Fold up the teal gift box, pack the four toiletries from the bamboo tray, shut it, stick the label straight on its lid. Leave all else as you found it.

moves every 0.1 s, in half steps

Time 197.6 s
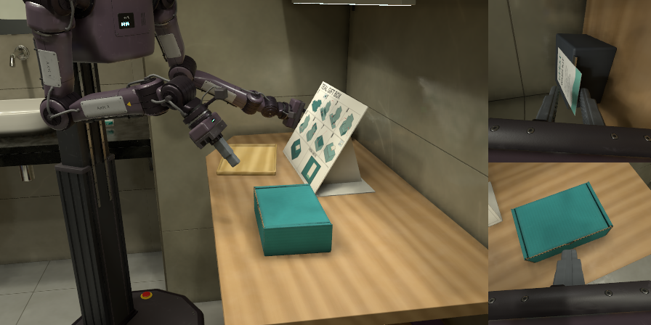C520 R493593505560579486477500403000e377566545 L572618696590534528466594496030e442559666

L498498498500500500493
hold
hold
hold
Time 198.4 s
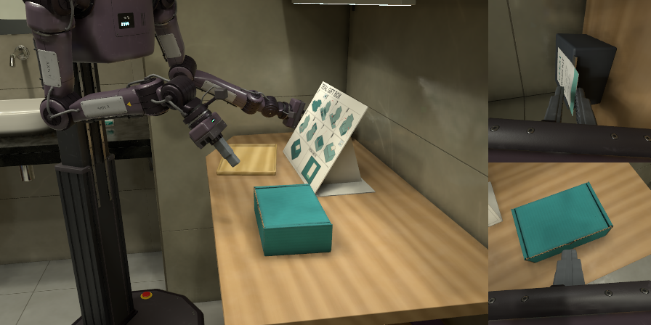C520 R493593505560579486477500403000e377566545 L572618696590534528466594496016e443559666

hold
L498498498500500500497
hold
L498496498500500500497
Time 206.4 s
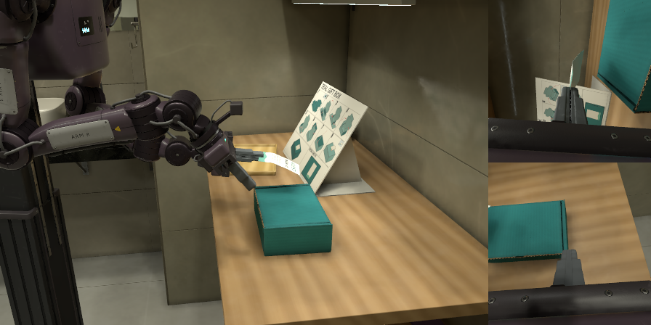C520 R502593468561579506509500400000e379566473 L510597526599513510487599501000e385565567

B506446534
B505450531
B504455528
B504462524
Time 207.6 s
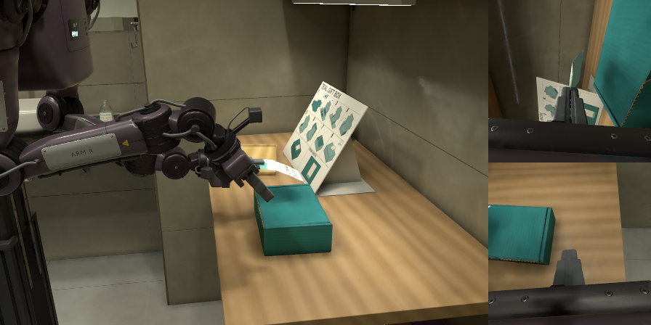C520 R510593455560579514523500403000e388566439 L509597513596513523487599499000e380565533

hold
hold
hold
hold
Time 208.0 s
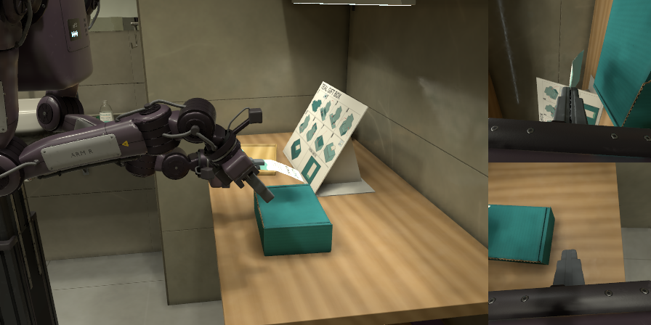C520 R510593454560579514523500403000e388566439 L509597512596513523487599499000e380565533

hold
Le508502509
Le522508529
Le532510543
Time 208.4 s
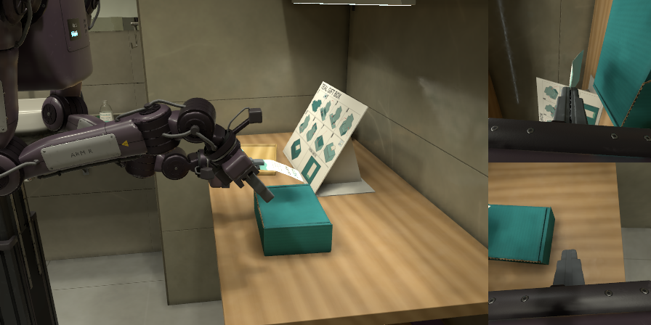C520 R510593454560579514523500403000e388566439 L509597512596513523487599499000e382566535

Le539510546
L498498500e541506543
L498500500e540504537
Re505504473 Le524502522
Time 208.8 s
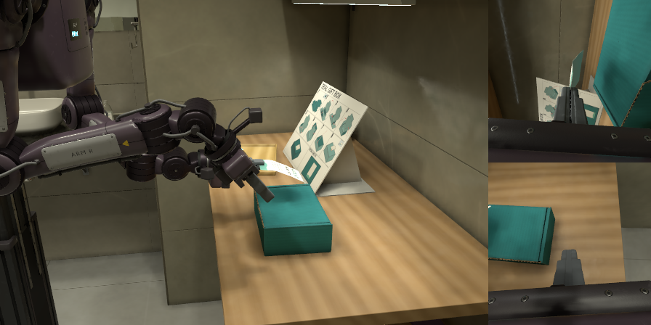C520 R510593455560579514523500403000e388566439 L509597513596513523487599499000e390567545

Re508506446
Re513504439
Re514500443
Re516498446
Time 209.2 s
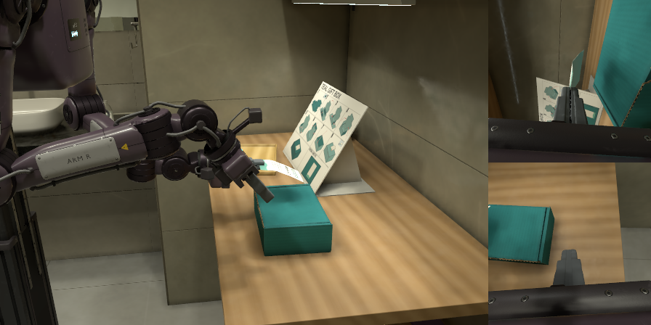C520 R510593454560579514522500403000e390566426 L509597512596513523487599499000e391567546

Re521498447
R515502514500490500500e532502478 L502504491
R537506526502478498500e546508526 L506512479
R553510533502472498500e555510555 L511516470
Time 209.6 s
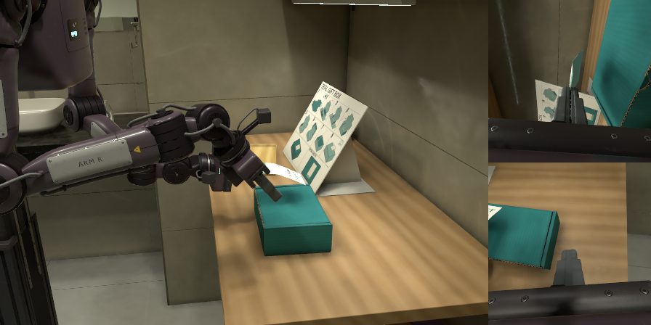C520 R516595458559578520533500405000e397567421 L511599509596513523487599499000e392568543

R554512537502470498500e561506556 L511518470
R554508537502470498500 L509518470
R551508535502470498500 L508518468500498502500
R549508536502470498500 L508518468
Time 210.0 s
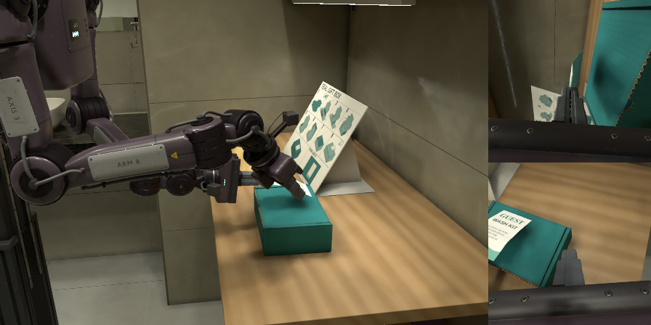C520 R528597466554577534553500415000e411567431 L513603502596514524486599499000e396567535

R549508534502472498500 L508516468
R535504524500480498500 L506510479
R512500512 L500504492
hold
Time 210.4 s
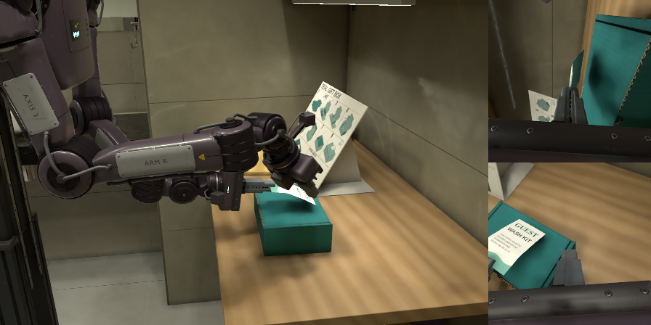C520 R535598470550577540563500422000e422565433 L515605498596514524486599499000e399567530

R494496501
hold
hold
hold
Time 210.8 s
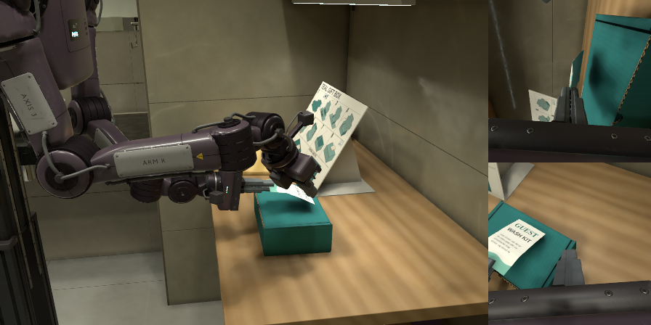C520 R534598470550577540563500422000e422565433 L514605498596514524486599499000e399567530

R499498504 L502500502
R497498505
hold
hold
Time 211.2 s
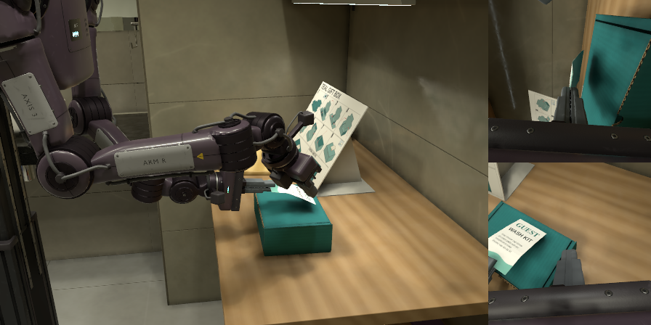C520 R534598470550577540563500422000e422565433 L515605498596514524486599499000e399567530

hold
hold
Le518500511
Le534500520
L498500502e539500523
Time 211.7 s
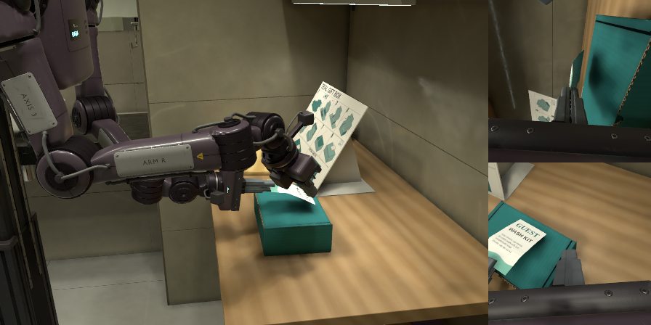C520 R534598470550577540563500422000e422565433 L515605498596514524486599499000e403567532

Le539498521
Le538496519
R496504521 L496504501e531496513
R493518558 L494518501e516498499
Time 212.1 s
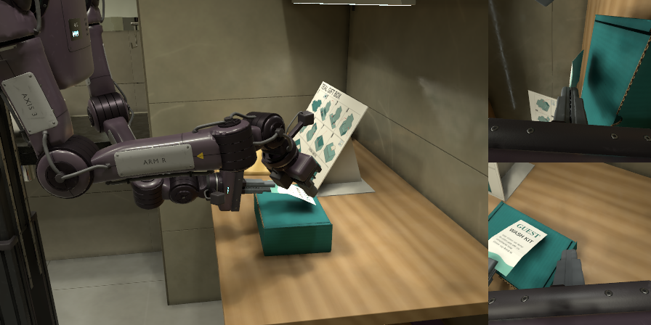C520 R534599472550577540563500422000e422565433 L515606498596514524486599499000e410566536

R490528587 L494528501e508498486
R489534596 L494530501
R492536587 L496528503
R493534571 L498526500
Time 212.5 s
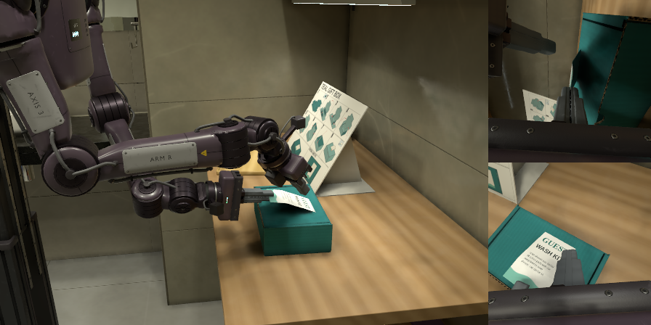C520 R533606491550577540563500422000e422565434 L514612498596513524486599499000e411566533

R496530554 L498520500
R497528539 L498514498
R497530525 L498508500
R496532511 L498502500
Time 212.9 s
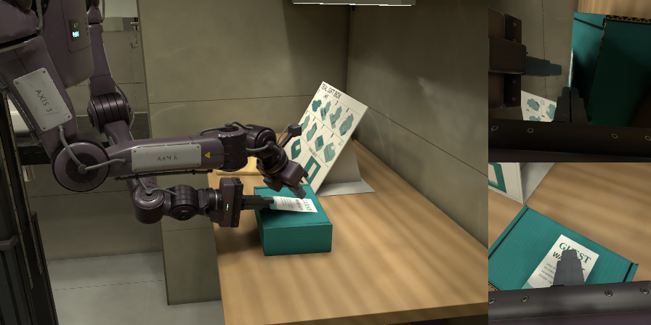C520 R532614500550577540563499422000e425564436 L514616498596514524486599499000e411565530

R496530503
R498524498
R498516498 L496498501500500500514
R498510498
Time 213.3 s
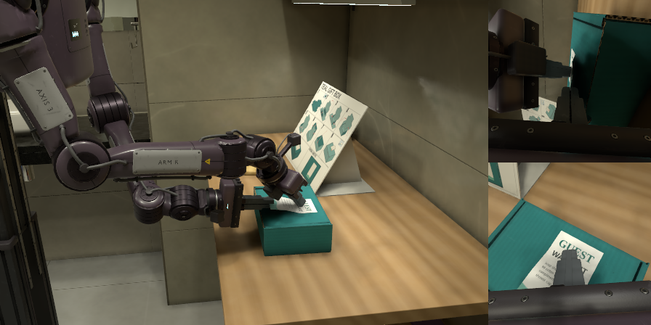C520 R532618500551576540563500422000e425564436 L514616498596514524486599499000e411565530

hold
L496498501
hold
hold
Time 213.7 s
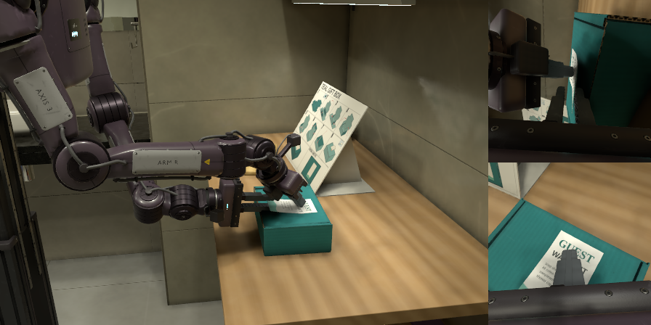C520 R532618500551576541563499422000e425564436 L514616498596514524486599499014e411565530

hold
hold
L490500500
L482498499
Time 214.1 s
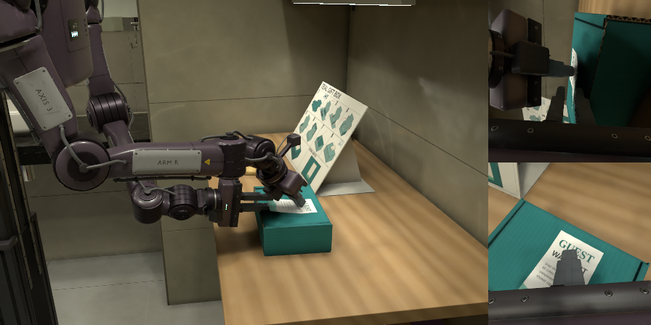C520 R532618500551576541563499422000e425564437 L513616498596514524486599499014e411565530

L469498500
L461494499500500500504
L449488497
L437482500498500500509e447508522
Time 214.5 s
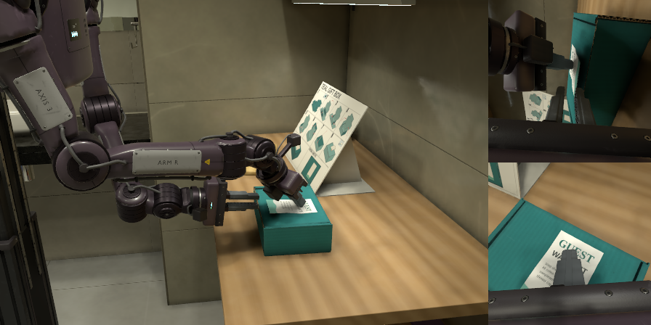C520 R532618500551576541563499422000e425564437 L503614497596514524486599499017e405567534

R496498499 L444476517499500506500e434508539
R492488500 L459470532501500514507e443504555
R488476500 L470470544499500516500e459500565
R484474501 L472472548499500514508
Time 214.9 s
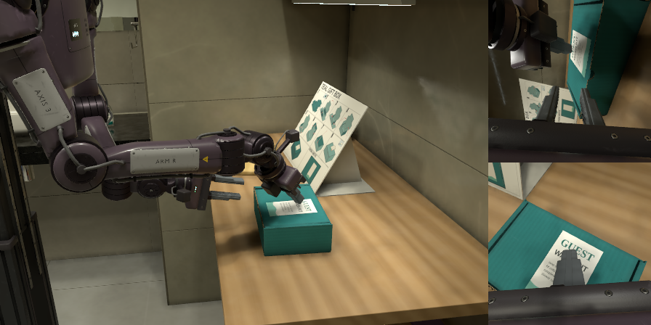C520 R531615500550577540563499422000e424564436 L495608505594525524475597498037e393568545

R469486498 L473476554500500508500
R457500498 L474478558500500502507
R465520498 L476482557500500500500
R484534499 L477484553500500500508e463486542
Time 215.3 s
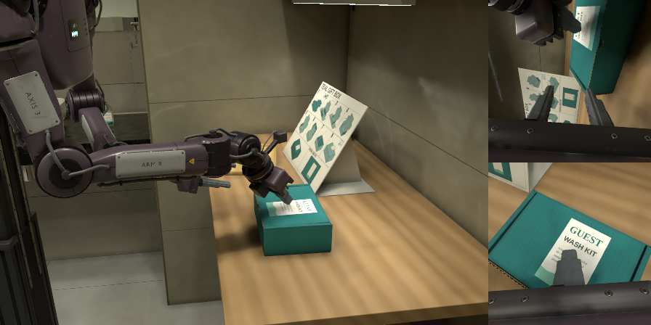C520 R524617500550577540563499422000e418566434 L489604517593527523472596498052e387565559

R494528499 L481484550e462484536
R498506498 L483486548500500498507e477484539
R489490498500500502500 L486490543e487486539
R479472498 L485492537e490486534
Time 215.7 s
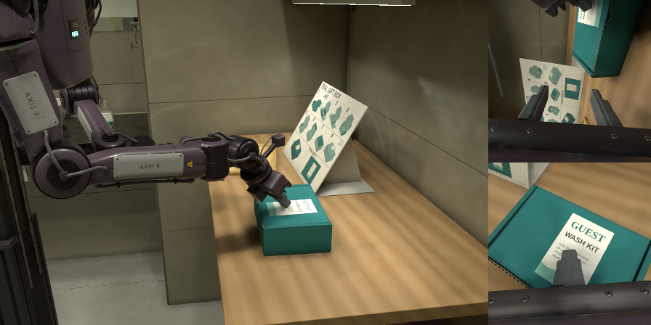C520 R523617500550577540563500422000e417566433 L486602527593527523472596498060e381562567

R465472498 L487492531
R451492497 L488494523
R463506497 L492496512
R483514497
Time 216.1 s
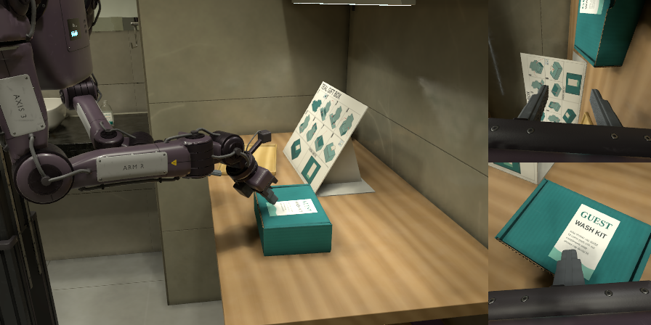C520 R515616499550576540563500422000e410567431 L484601532593527523473596498060e379559572

R496522499
R498526498
R498516498
hold
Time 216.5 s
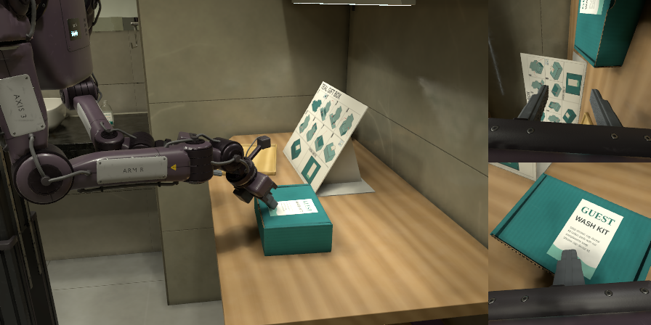C520 R515619499551576541563500422000e410567430 L484601531593527523473596498060e379559572

hold
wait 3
L498500498
L497500496
hold
